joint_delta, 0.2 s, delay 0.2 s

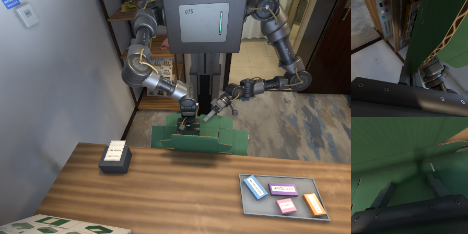R joints 80 1 -126 98 -57 -29 6, 445 -51 14, 24 1 -97, 1 -100 -1, 80. L joints 18 37 -87 123 25 -36 -38, 351 29 72, 57 -67 -48, 64 0 77, 3. Torso joints 847. Base. Camera 1038 55 817, -67 -18 -72, -16 98 -10

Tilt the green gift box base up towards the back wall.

R564545523569487550458500 L493500510565535450440497 B500500500
